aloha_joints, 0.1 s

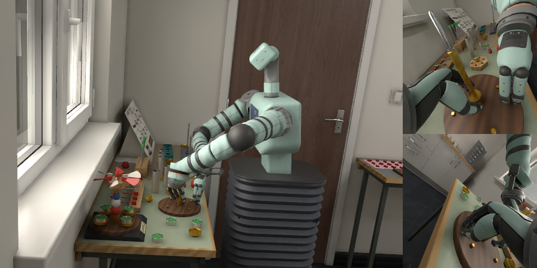R joints 62 9 -80 93 37 -50 52, 343 215 28, 9 25 -97, 33 91 26, 3, tips 12 32 104, 20 48 105, 5 48 105. L joints 71 76 -96 101 153 -37 -41, 416 228 43, -35 -25 -91, -58 81 0, 36, tips 12 -15 104, 20 -64 105, 5 -64 106. Torso joints 239. Base. Camera 490 1793 689, -9 -97 -23, -99 7 9
[1.245, 1.323, -1.683, 1.757, 2.672, -0.645, -0.714, 0.45, 0.012, -0.015, 0.104, 0.020, -0.064, 0.105, 0.005, -0.064, 0.106, 1.090, 0.156, -1.390, 1.627, 0.642, -0.869, 0.911, 0.04, 0.012, 0.032, 0.104, 0.020, 0.048, 0.105, 0.005, 0.048, 0.105, 0.239, 0.000, 0.000, 0.000]

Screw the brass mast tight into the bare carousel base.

[1.207, 1.311, -1.656, 1.755, 2.641, -0.632, -0.708, 0.46, 0.012, -0.015, 0.104, 0.021, -0.065, 0.105, 0.005, -0.065, 0.105, 1.086, 0.154, -1.392, 1.623, 0.638, -0.865, 0.910, 0.09, 0.013, 0.027, 0.105, 0.020, 0.047, 0.105, 0.005, 0.048, 0.105, 0.240, 0.000, 0.000, 0.000]
